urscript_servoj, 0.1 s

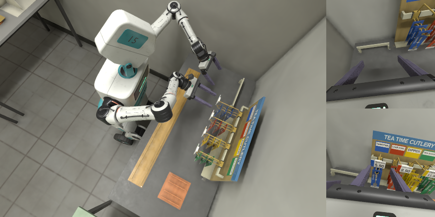R joints 118 -10 -113 99 44 -91 119, 560 79 290, 96 -7 -26, -7 -100 2, 73. L joints 125 70 -122 121 65 -53 53, 556 303 215, 70 -8 -71, -12 -99 0, 128. Torso joints 297. Base. Camera 385 -461 1311, -7 35 -93, 94 34 5
servoj([2.0541, -0.1709, -1.9732, 1.7239, 0.7739, -1.5937, 2.0847]) # right
rq_move(110) # right
servoj([2.1737, 1.2298, -2.1351, 2.1041, 1.1353, -0.9230, 0.9286]) # left
rq_move(0) # left
set_torso([0.297])
set_base([0.000, 0.000, 0.0000])

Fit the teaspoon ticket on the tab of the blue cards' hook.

servoj([2.0820, -0.0544, -1.9536, 1.8659, 0.8465, -1.5808, 2.0968]) # right
servoj([2.1745, 1.2282, -2.1345, 2.1036, 1.1367, -0.9247, 0.9289]) # left
set_base([0.000, 0.000, -0.0004])
